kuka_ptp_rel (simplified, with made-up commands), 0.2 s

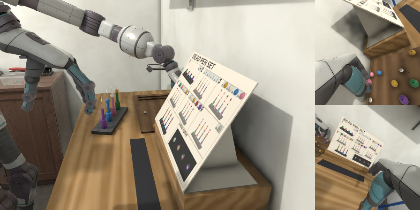R joints 67 85 -75 136 -136 60 -118, 489 -349 288, 0 0 -100, 100 0 0, 119, tips 21 -14 152, 30 130 154, 6 130 155. L joints 68 37 -80 69 74 -35 -23, 830 208 74, 16 13 -98, -65 76 0, 4, tips 22 -40 153, 24 -74 155, 9 -54 82. Torso joints 566. Base. Camera 720 -845 482, -1 93 -37, 100 1 -1

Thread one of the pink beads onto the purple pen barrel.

R: PTP_REL {A1 0.02, A2 -0.09, A3 0.01, A4 -0.14, A5 0.07, A6 -0.02, A7 -0.08}
L: PTP_REL {A1 -0.59, A2 3.65, A3 -0.14, A4 10.50, A5 -11.06, A6 -2.59, A7 14.88}
L: GRIP(0.0)
L: SET_middle({middle_x 0.0, middle_y -0.6, middle_z -1.1})
